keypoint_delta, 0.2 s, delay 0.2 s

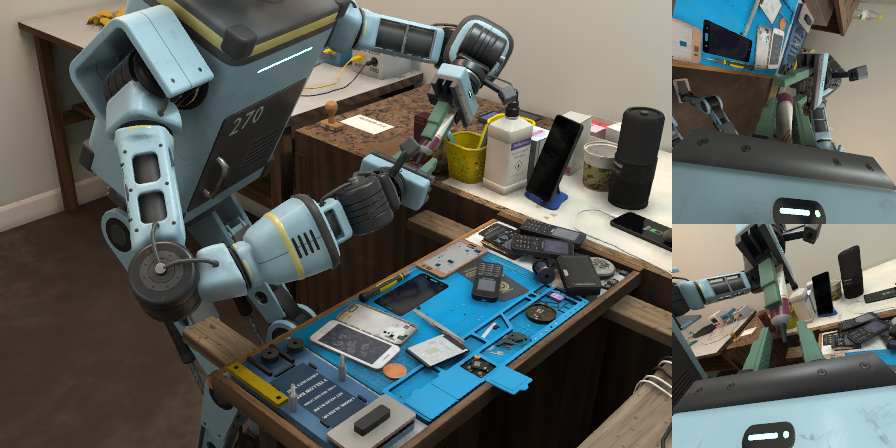R 141 545 1247, 47 3 88, 86 22 -47, 36. L 164 519 1280, -47 57 -67, -34 -82 -46, 21. Base. Camera 1535, 0 47 88, 100 0 0

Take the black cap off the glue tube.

R511523494483450497471468522 L500500500502503502499496498
